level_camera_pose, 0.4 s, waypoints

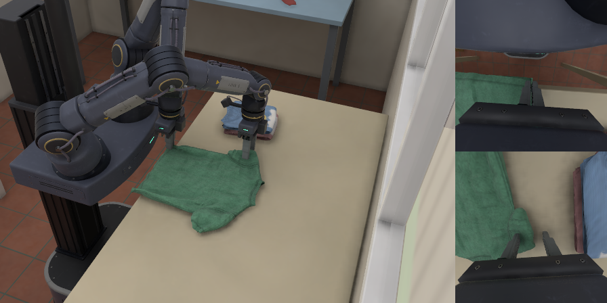R 80 970 1126, -5 99 -11, 36 12 93, 47. L -166 980 1163, -7 100 2, 36 1 93, 3. Base. Camera 996, 1 65 76, 100 -2 0
R520743531495599489536512593047 L458745541493600502536501593003 B500500500

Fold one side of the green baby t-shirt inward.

R520746531496599489536512593047 L458745541493600502536501593000
